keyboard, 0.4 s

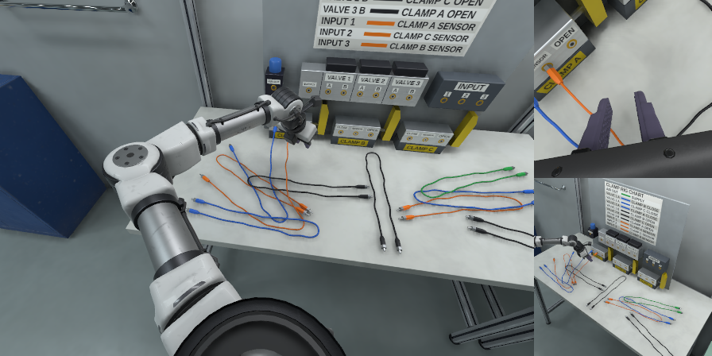R 118 508 617, 32 86 40, 77 1 -64, 29. Base. Head -4 48. Camera 612, 0 74 67, 100 0 0

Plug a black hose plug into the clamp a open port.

> d94 f17 s57 e27
